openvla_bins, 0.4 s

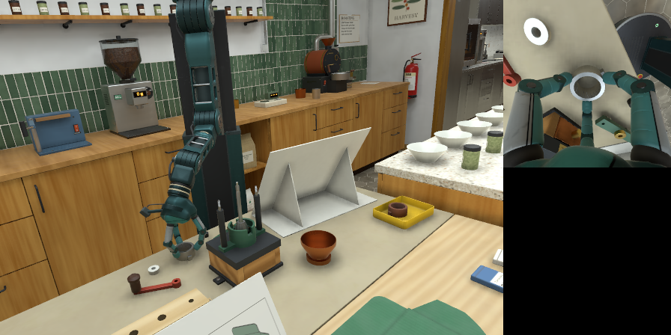R -194 228 955, 8 94 32, 44 -32 84, 53, tips 0 -35 153, 31 18 152, -29 17 152. Base. Camera 1334, -8 -94 -32

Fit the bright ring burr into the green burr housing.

127 116 124 128 128 128 64 128 131 127 125 126 126 132 126 126 128 128 128
